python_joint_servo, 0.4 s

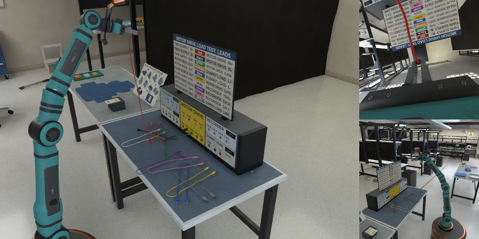R joints -12 5 36 -24 71 17, 689 51 771, 92 -19 -33, 20 98 0, 11. Camera -125 -1305 1070, 56 69 -46, 77 -64 -2
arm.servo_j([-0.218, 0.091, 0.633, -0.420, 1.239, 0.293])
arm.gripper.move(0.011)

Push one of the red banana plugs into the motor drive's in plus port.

arm.servo_j([-0.224, 0.101, 0.609, -0.415, 1.227, 0.283])
arm.gripper.move(0.000)
